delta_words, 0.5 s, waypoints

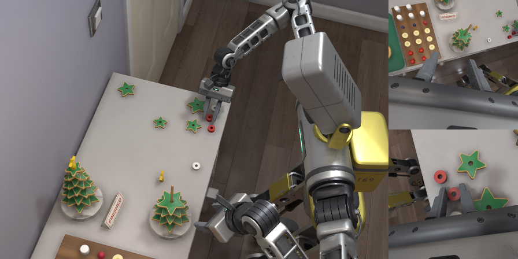R 145 1546 1069, -19 82 -54, -94 1 34, 24. L 106 1206 548, -43 82 38, 66 0 75, 55. Base. Camera 1564, 5 84 55, 100 -6 0

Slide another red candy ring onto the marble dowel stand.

R left 36 up 104 near 110 tipaway 0 close 1 L right 0 B500500500
